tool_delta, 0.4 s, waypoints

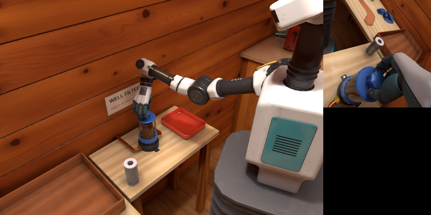R -101 747 997, 0 100 0, -30 -1 -95, 38, tips 15 20 124, 21 73 126, 4 73 126, -13 65 122, -28 68 109. Base. Camera 956, -2 58 81, 100 4 0

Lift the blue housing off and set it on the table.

R500501441501499543485t502528492i499482496m501489497r500500500l500500500 B500500500
